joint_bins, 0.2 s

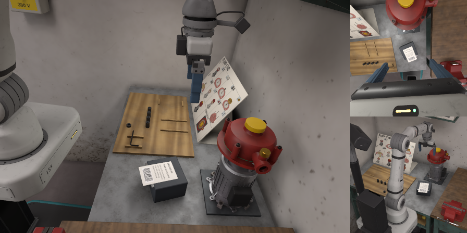R joints -5 11 98 0 68 0, 544 39 405, 6 1 -100, 7 -100 0, 110. Torso joints 476. Base. Camera 507 -429 637, 1 82 -58, 99 7 11

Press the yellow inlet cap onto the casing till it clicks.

129 127 138 127 124 127 254 128 128 128 128
